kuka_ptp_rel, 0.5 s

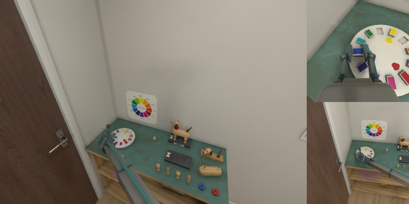R joints -59 78 238 239 135 35 57, 685 880 50, 72 41 -56, 49 -87 0, 30. Torso joints 680. Base. Camera 38 205 894, 79 34 -51, 39 -92 0

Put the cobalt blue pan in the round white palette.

PTP_REL {A1 -0.03, A2 -0.76, A3 1.7, A4 1.7, A5 -0.03, A6 -0.31, A7 0.34}
GRIP(26.4)
